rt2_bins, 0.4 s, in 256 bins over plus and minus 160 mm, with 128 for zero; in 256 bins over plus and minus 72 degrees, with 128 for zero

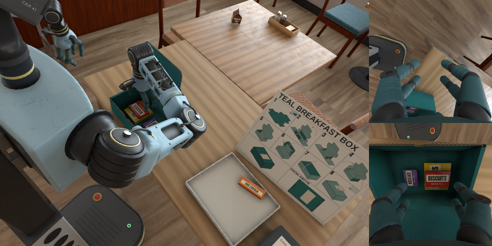R 424 37 119, 1 1 -100, 20 98 1, 88, tips 18 -52 131, 19 52 131, -19 52 131, -19 -52 131. L 377 381 150, 14 -1 -99, 93 34 13, 39, tips 19 28 131, 19 -28 131, -19 -28 131, -19 28 131. Base. Camera -73 -446 899, 53 29 -80, 60 -79 11

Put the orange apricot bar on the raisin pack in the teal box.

0 104 35 129 128 128 131 55 128 128 128 128 128 128 128 128 128 128 128 128 128 128 128 128 128 128 165 128 128 128 128 128 128 128 128 128 128 128 128 128 128 128
